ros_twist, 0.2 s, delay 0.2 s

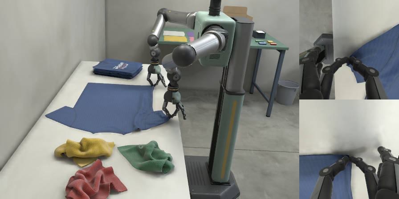R 368 -245 826, -1 0 -100, -100 3 1, 0, tips 0 -9 146, 23 78 145, 0 7 148, -23 86 142. L 278 264 847, 1 1 -100, 100 -1 1, 0, tips 0 8 146, 23 -77 145, 0 -8 148, -23 -78 145. Base. Camera 427 1797 1625, -2 -91 -41, -100 0 5

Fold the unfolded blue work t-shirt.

right_twist: {linear: {x: 0.005, y: 0.002, z: 0.005}, angular: {x: 0.00, y: 0.00, z: 0.00}}
right_gripper: {position: 0.000}
right_thumb: {thumb_x: 0.000, thumb_y: 0.000, thumb_z: 0.000}
right_index: {index_x: 0.000, index_y: 0.000, index_z: 0.000}
right_middle: {middle_x: 0.000, middle_y: 0.000, middle_z: 0.000}
right_ring: {ring_x: 0.000, ring_y: 0.000, ring_z: 0.000}
left_twist: {linear: {x: 0.012, y: 0.000, z: 0.009}, angular: {x: 0.00, y: 0.00, z: 0.00}}
left_gripper: {position: 0.000}
left_thumb: {thumb_x: 0.000, thumb_y: 0.000, thumb_z: 0.000}
left_index: {index_x: 0.000, index_y: 0.000, index_z: 0.000}
left_middle: {middle_x: 0.000, middle_y: 0.000, middle_z: 0.000}
left_ring: {ring_x: 0.000, ring_y: 0.000, ring_z: 0.000}
cmd_vel: {linear: {x: 0.000, y: 0.000}, angular: {z: 0.00}}
